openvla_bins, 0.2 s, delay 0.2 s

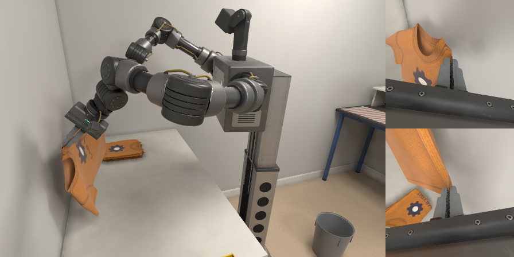R -437 -129 1141, -70 68 20, -70 -62 -36, 4. L -381 41 738, -71 68 20, -69 -62 -36, 3. Base. Camera 730, 2 -92 -39

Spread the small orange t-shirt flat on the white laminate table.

125 127 126 128 125 128 9 128 127 128 129 126 128 0 128 128 128
